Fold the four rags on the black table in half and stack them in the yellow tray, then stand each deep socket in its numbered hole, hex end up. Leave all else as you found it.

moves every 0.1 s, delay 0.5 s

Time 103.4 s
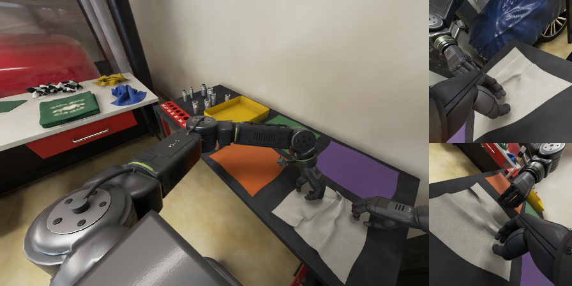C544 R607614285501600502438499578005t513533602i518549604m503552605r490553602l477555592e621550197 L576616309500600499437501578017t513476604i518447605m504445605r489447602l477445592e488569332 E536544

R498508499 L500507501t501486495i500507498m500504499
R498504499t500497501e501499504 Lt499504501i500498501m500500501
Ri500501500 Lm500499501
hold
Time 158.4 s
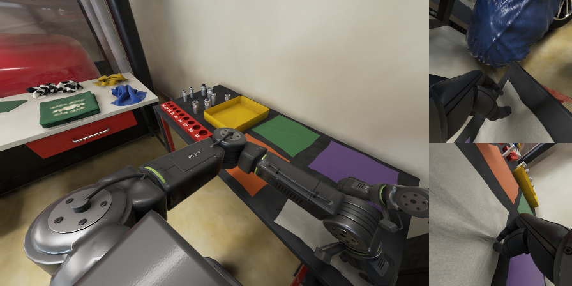C544 R611624310521597516441500581000t513533603i514546604m506538553r491536547l482535543e619555217 L585616261520596517436500577016t513480604i513441605m505464562r492466555l482467550e506572321 E536544

L490515510
L494515505
L497513502
Le500500500
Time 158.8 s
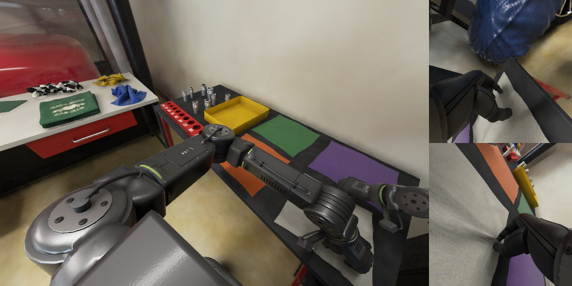C544 R611624310521597516441500581000t513533603i514546604m506538553r491536547l482535543e619555216 L578617268519596518431500573022t512485604i513436605m505464562r492466555l482467550e499573326 E536544

L499504500
hold
hold
hold
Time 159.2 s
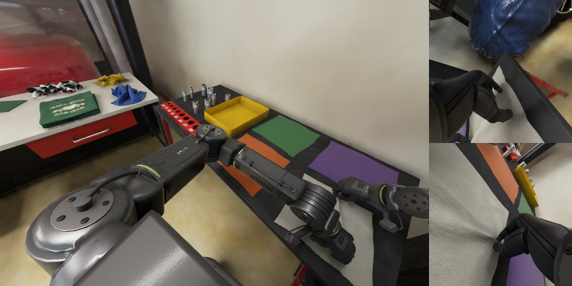C544 R611624310521597516441500581000t513533603i514546604m506538553r491536547l482535543e619555216 L575621272519596519429500571025t512487604i513434605m505464562r492466555l482467550e494575328 E536544

hold
L499500500
L500501500
L500502500
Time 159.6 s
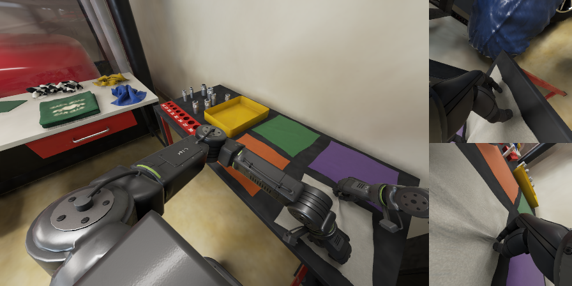C544 R611624310521597516441500581000t513533603i514546604m506538553r491536547l482535543e619555216 L574623272519596519429500571025t512487604i513434605m505464562r492466555l482467550e494576328 E536544

L500503500
L499503501
L499503501
hold
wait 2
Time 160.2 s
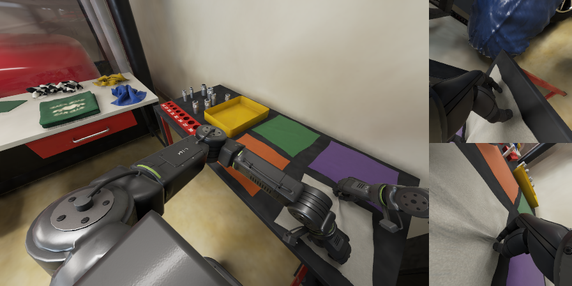C544 R611624310521597516441500581000t513533603i514546604m506538553r491536547l482535543e619555216 L575624272519596519429500571025t512487604i513434605m505464562r492466555l482467550e494576328 E536544

L500502501
Lt501501501
hold
hold
L499502501i499500500
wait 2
Li500499501
